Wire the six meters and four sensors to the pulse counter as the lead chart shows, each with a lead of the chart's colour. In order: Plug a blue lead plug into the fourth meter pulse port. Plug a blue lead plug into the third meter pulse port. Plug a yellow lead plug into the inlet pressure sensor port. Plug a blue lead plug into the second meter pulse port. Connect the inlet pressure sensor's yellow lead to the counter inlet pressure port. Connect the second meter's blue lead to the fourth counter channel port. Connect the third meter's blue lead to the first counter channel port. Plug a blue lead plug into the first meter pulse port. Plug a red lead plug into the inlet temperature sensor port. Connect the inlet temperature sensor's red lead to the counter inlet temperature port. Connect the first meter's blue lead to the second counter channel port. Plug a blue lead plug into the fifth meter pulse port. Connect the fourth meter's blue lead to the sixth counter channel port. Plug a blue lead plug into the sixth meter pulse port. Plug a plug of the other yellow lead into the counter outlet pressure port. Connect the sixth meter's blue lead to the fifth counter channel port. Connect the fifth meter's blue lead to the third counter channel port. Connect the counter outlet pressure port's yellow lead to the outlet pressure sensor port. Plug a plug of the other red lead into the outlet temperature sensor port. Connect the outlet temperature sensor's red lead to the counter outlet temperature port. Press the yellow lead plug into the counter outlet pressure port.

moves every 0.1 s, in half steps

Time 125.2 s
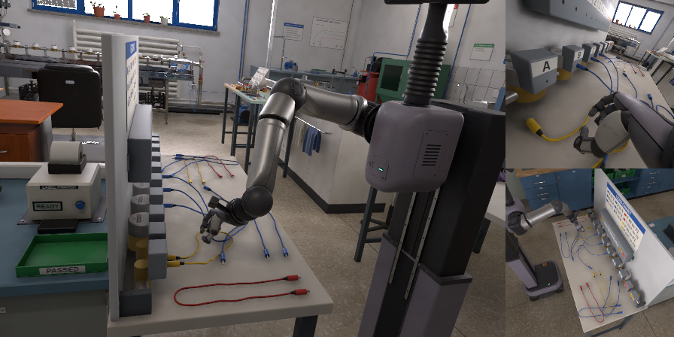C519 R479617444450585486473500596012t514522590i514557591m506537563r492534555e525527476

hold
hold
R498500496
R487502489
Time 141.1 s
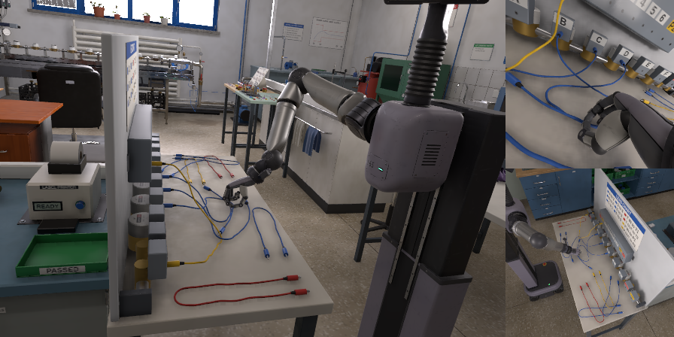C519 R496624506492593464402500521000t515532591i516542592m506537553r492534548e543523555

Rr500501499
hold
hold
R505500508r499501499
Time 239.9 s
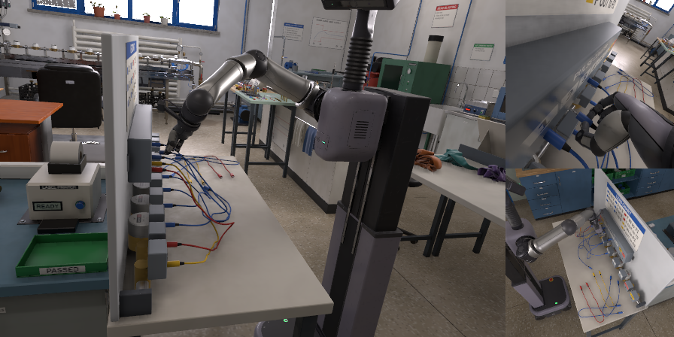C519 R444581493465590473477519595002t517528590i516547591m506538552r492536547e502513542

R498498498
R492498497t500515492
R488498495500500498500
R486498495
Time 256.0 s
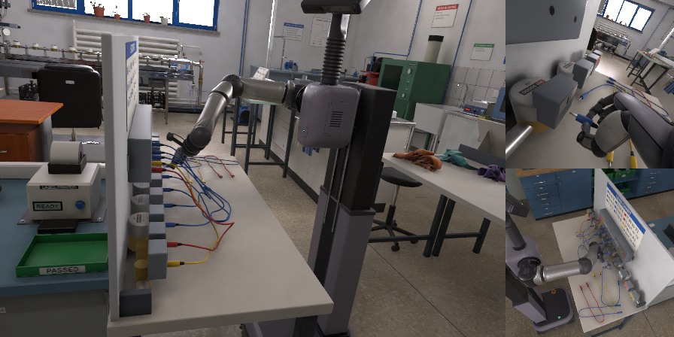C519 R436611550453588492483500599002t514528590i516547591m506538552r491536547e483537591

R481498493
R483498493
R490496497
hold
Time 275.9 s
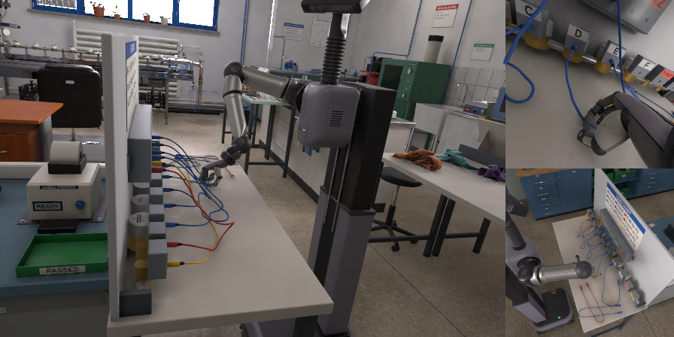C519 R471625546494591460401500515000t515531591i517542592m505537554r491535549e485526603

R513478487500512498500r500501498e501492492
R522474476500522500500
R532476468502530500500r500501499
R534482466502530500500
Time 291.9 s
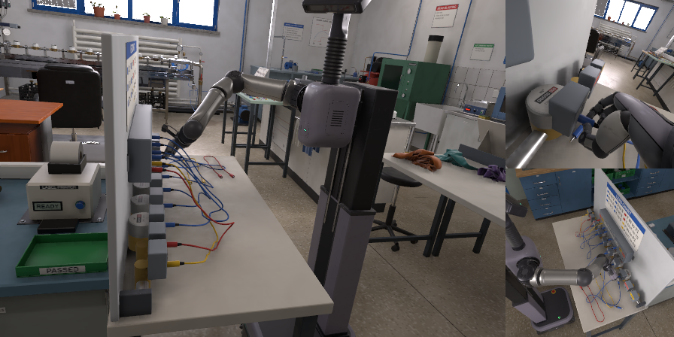C519 R423611575448585490481500598001t512529589i515548592m506537553r491536547e484535608

R492498495
R500498498
R504498500
R506498502
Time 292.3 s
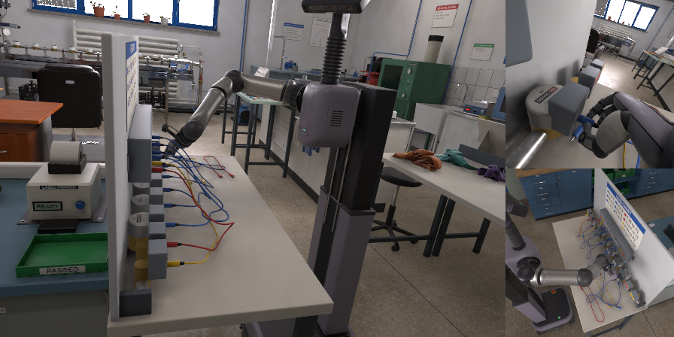C519 R424611575448585489481500598001t513529589i516548592m506537553r491536547e484534609

hold
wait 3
R504496500
R506496502
hold
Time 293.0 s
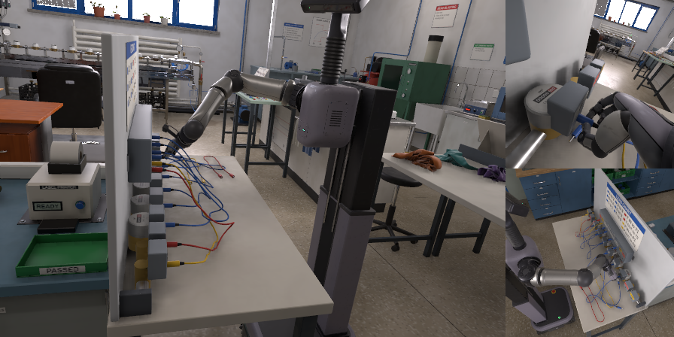C519 R424611576448585489480500598001t513529590i516547592m506537553r491536547e484534610

hold
hold
R504496500t502513493i503487492
R502496500t499500500i500499500
Rt500498500i500501500
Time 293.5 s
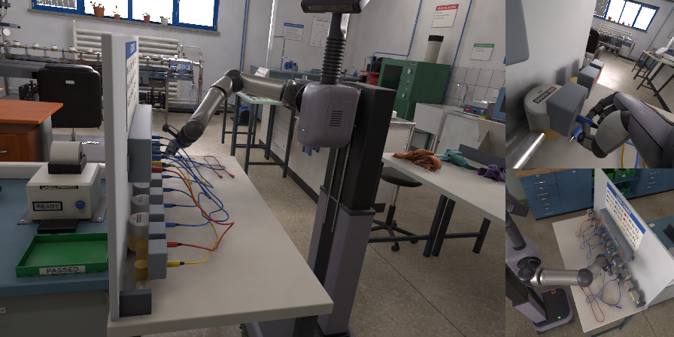C519 R424611576448585489480500598003t513527591i515547592m506537553r491536547e484534610

R502494500t500497500i500503500
R506490500t501497499i500504499
R510480501t500493499i499509499m500499502r500499502
R520462503t501495500m500500505r500499504
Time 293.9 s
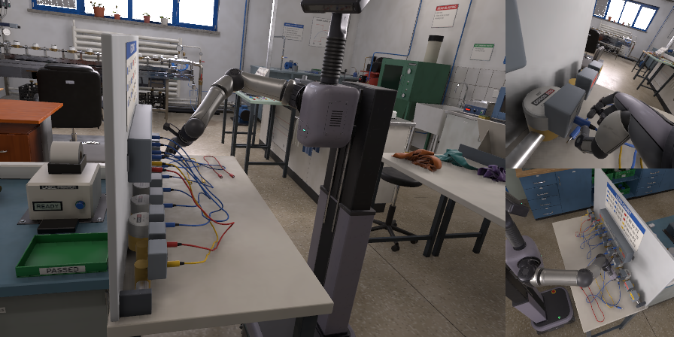C519 R425609576448585489480500598011t513522590i515554592m506537554r491535548e485533611

R526446506t500498500i499505500m500500505r500499504
R524450504m500500505r500499505
R518462503m500500505r500499504
Rt501501500r500499504
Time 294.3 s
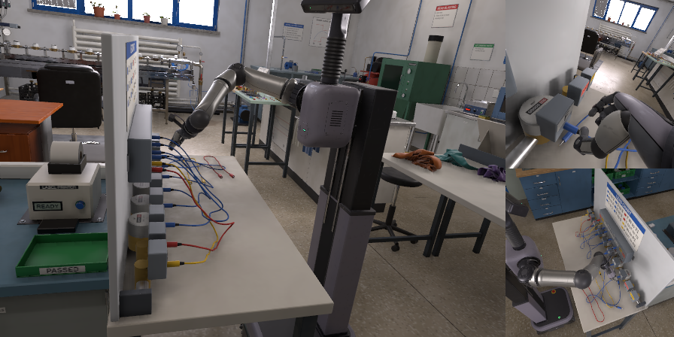C519 R429601577448585489480500598013t514522590i514557592m506537560r491534554e486528615

R506490500m500500503r500500502
hold
hold
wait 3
R500500496
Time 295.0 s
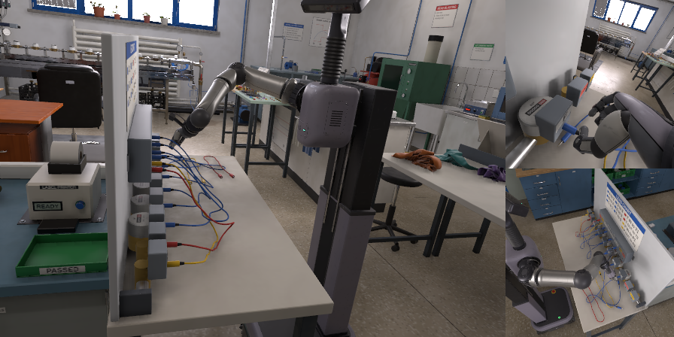C519 R429600577448585489480500598012t515522590i514557592m506537562r491534555e487527615

hold
hold
hold
hold
B500496500
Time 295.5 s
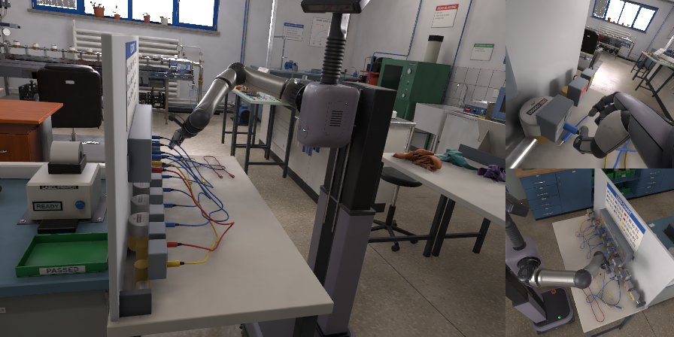C519 R429601577448585489480500598012t515522590i514557592m506537562r491534555e486527615

B500485500
B500470500
R499500508 B499456499
B499448499
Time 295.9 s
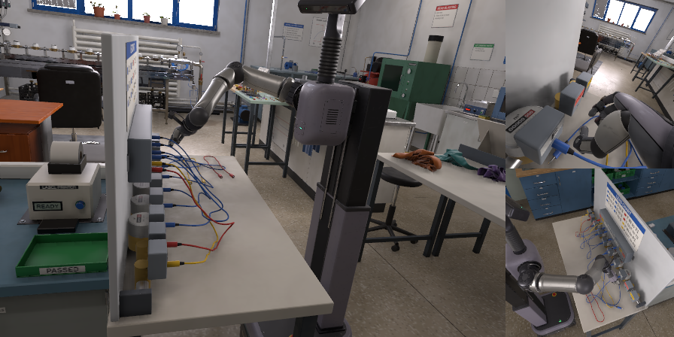C519 R426600587448585490480500598012t515522590i514557592m506537562r491534555e483527626

B499446499
B500450499
B500459499
B500472500
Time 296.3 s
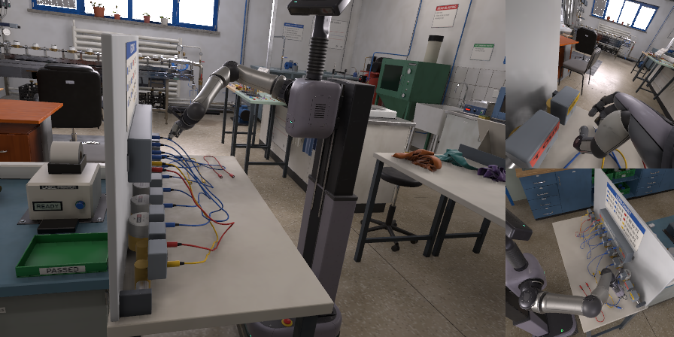C519 R420601611448585489481501598012t515522590i514557592m506537562r491534555e478527648

B499488500
hold
hold
hold
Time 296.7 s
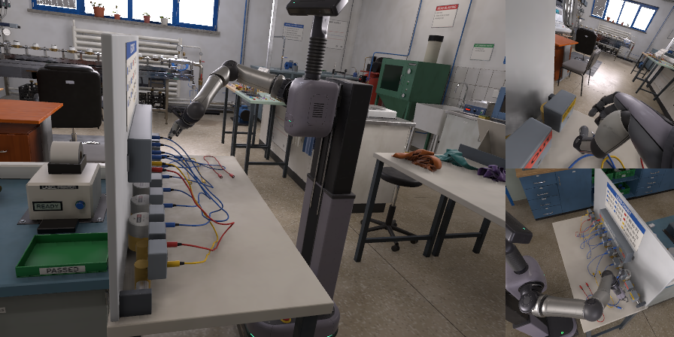C519 R420600613448585490481500598012t515522590i514557592m506537562r491534555e478527650

hold
hold
hold
hold
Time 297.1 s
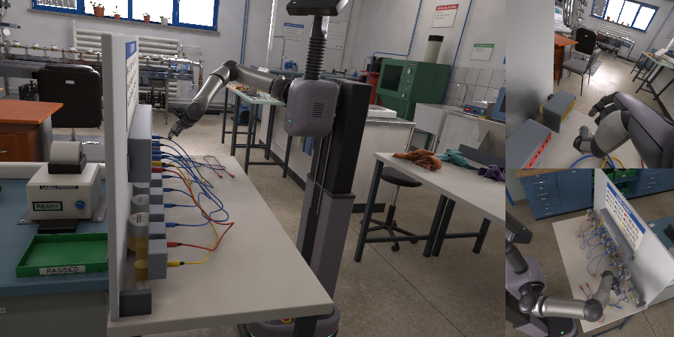C519 R419601613448585489481500598012t515522590i514557592m506537562r491534555e478527651

R504498496500492500500
R504498496500484500500
R509496491500472500500
R515494481500464500500
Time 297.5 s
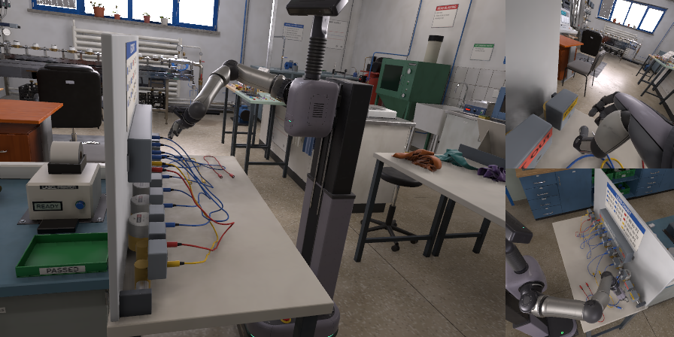C519 R420600612449585485472500596012t515522590i514557592m506537562r491534555e478526653

R522492468500458500500
R529492456500456500500
R534492447500454500500
R538490439500454500500
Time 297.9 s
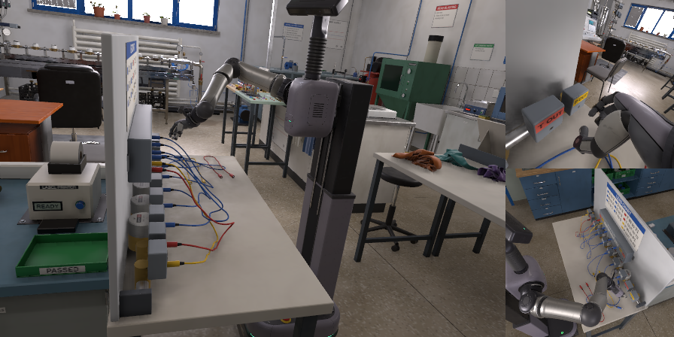C519 R424599605455585472448500585012t515522590i514557592m506537562r491534555e480524656

R542488437500456500500
R542488435500456500500
R542488435500454500500
R542488435500454500500
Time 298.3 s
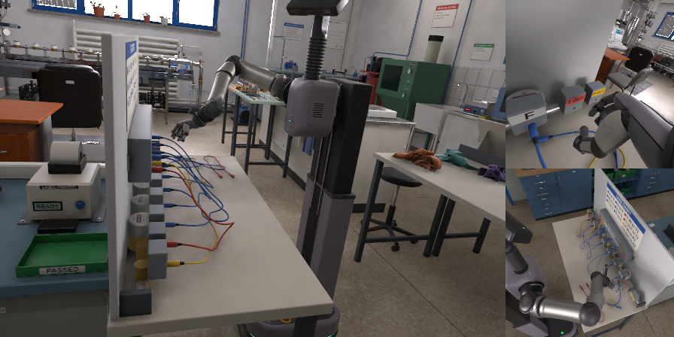C519 R432598593464585461426500568012t515522590i514557592m506537562r491534555e481521656

R542488435500454500500e502496500
R540488435500456500500
R540490435500456500500
R540490435500456500500
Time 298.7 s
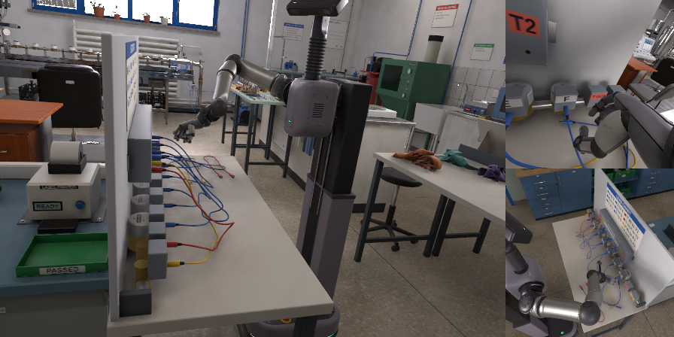C519 R438596583475585454412500548012t515522590i514557592m506537562r491534555e481520655

R539490433500454500500
R539488433500454500500
R540490435500454500500
R538496439500456500500
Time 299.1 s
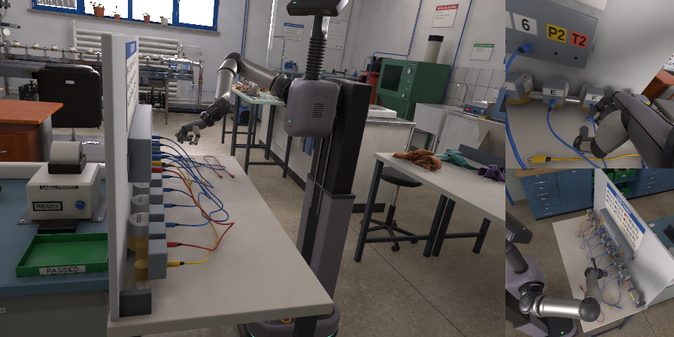C519 R446594570491585448402500518012t515522590i514557592m506537562r491534555e481518652

R532514448500456500500
R525534456500456500500
R516554469500454500500
R509566481498456500500
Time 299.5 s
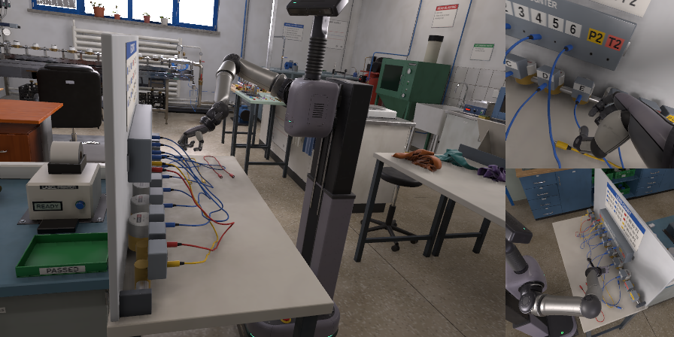C519 R452599562505585448400500490012t515522590i514557592m506537562r491534555e479521649

R503570492498458500500
R502564496500464500500
R500548498500474500500
R502530500
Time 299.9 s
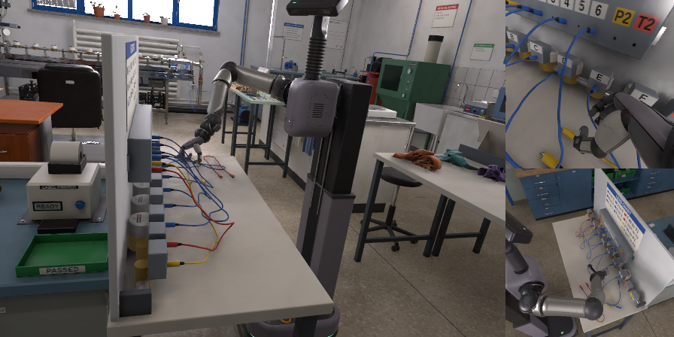C519 R452611561517585450405500468012t515522590i514557592m506537562r491534555e477529649

R502514500
hold
hold
hold
R505506488500502500500
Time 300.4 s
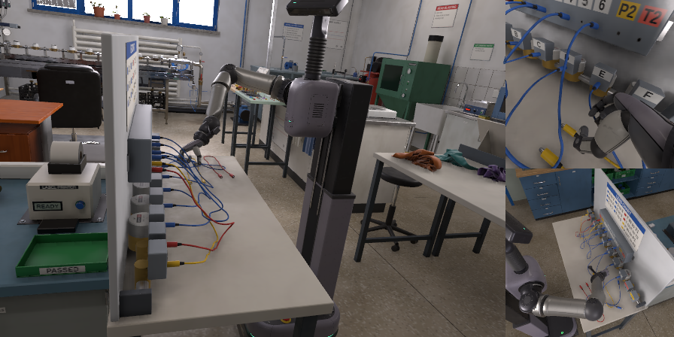C519 R452613561518585450406500466012t515522590i514557592m506537562r491534555e477531649

R508514477500504500500e493524482
R508526473500506500500e493530480
R506534475500506500500e493536482
R505542484e495540486
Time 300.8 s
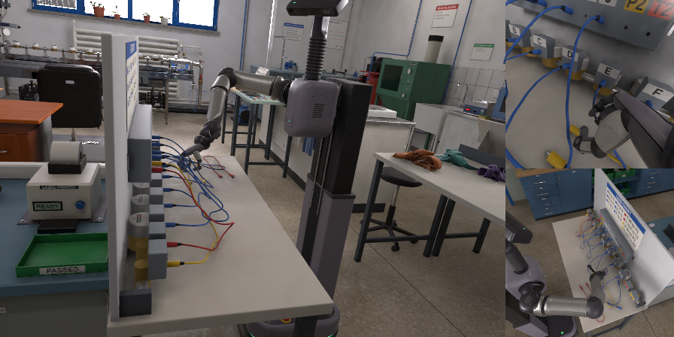C519 R453617557517585450405500469012t515522590i514557592m506537562r491534555e475535646

R503544492e495544492
R504544498
R502536500t500504500i501496500
R502530500i501495500
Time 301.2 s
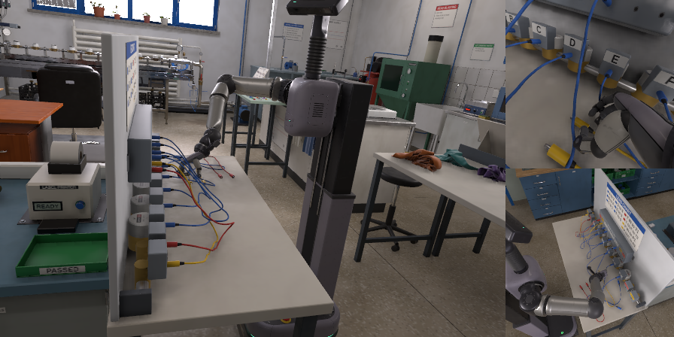C519 R453624556517585449405500469012t515523590i514556592m506537562r491534555e475542645

R502520498t500504500
Ri500495500
Rt500502500i500495500
Ri500495500
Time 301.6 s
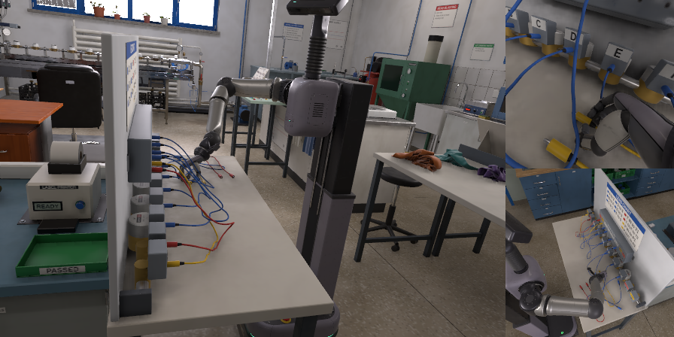C519 R453627556516585449405500469005t515527590i515551592m506537562r491534555e475545644

Rt500502500i501495500
Rt500501499i501496498
Rt501509496i502490494m500500498r500500498
R502496500t502516492i503485490m500500497
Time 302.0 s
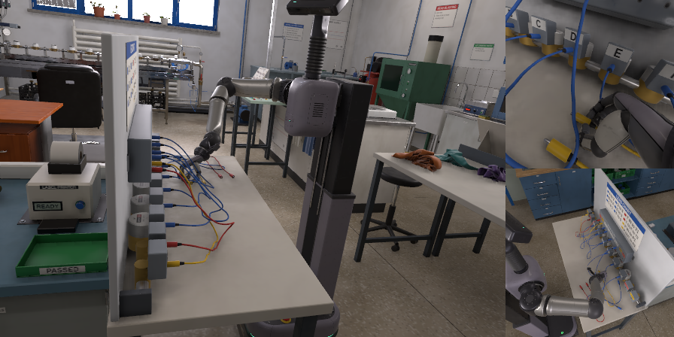C519 R453627556516585449405500469003t515527590i516548592m506537562r491534555e475545645

R502488500t502517491i503485490r500500497
R502476500m500500497
R500464498i503484490m500500497r500500498
R502448498r500500498
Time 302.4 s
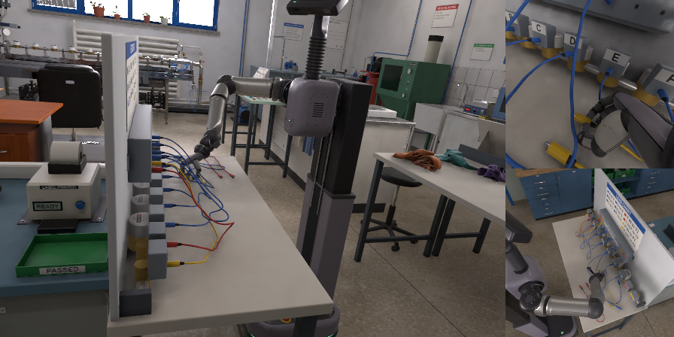C519 R453624556516585449405500469002t515528590i516547592m506537558r491534552e475542645

R502436498m500500497r500500498
R500428506
R497430512t502517490m500500498r500501498
R497444518m500500498r500501498
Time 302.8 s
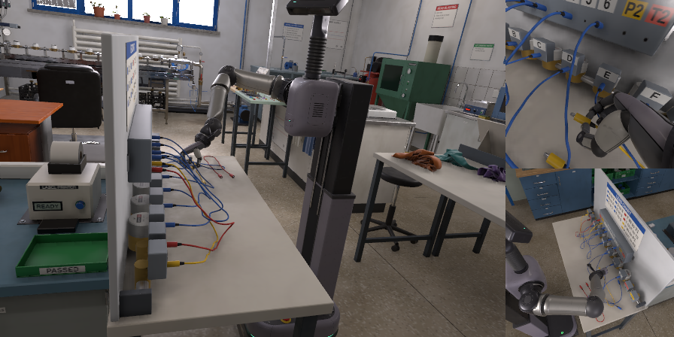C519 R453612557516585449405500469001t514528590i516547592m506537555r491534550e476531647

R497462516
R499480512
Ri503483488m500501499r500501498
hold
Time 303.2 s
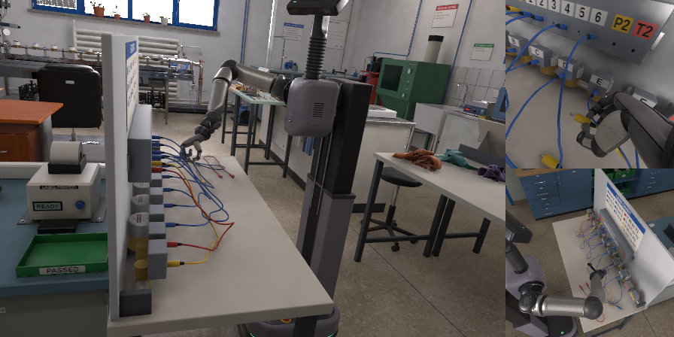C519 R452607560516585449405500469002t514528590i516547592m506537554r491535548e477526649

hold
hold
hold
R506490500
R512476501
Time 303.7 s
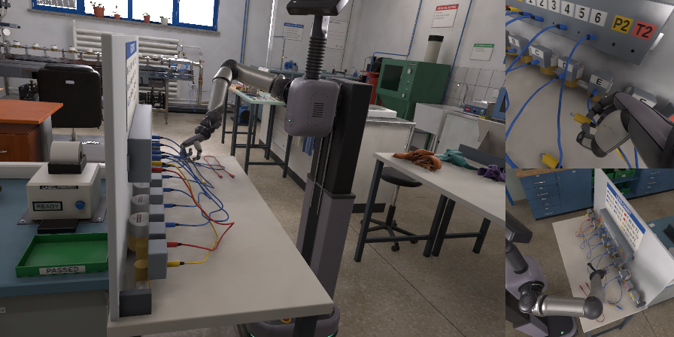C519 R453606560517585449405500469002t514528590i516547592m506538553r491536547e477526649

R524452504e515460513
R539428507e523444520
R551416510e530434524
R555418512e534432524
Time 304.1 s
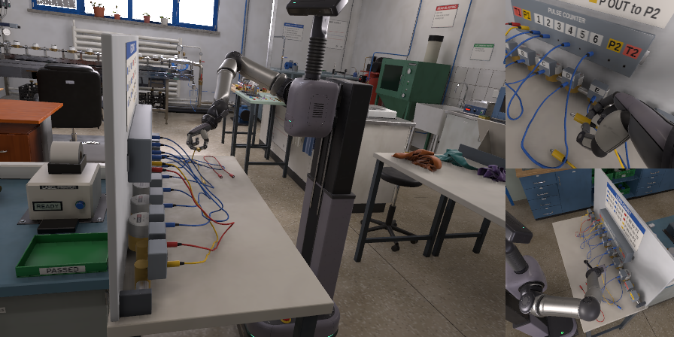C519 R458596561516585449405500469002t514528590i516547592m506538553r491536547e481517652

R545438511502500500500e529446518
R532460506
R516480501
R508490499
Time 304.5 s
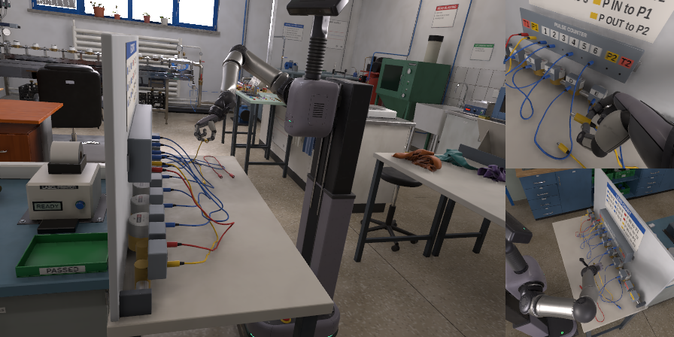C519 R464587563516585450405500470002t514528590i516547592m506538553r491536547e485510655

hold
hold
hold
B500504500
B500516501
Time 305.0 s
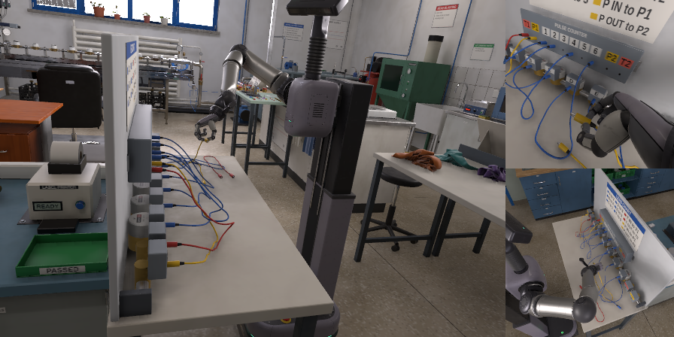C519 R465587563516585450405500469002t514528590i516547592m506538553r491536547e485509654

R502500494 B500527502
B500530502
B500520501
hold
